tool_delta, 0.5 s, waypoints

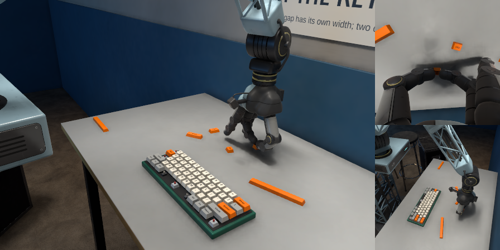R 195 407 751, 0 100 0, -40 0 92, 7, tips 0 -17 158, 30 106 172, 0 13 160, -30 98 175. Camera 437, 0 42 91, 100 -1 0

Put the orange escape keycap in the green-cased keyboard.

R604528479500500578493t500504498i500503498m500493497r500497501
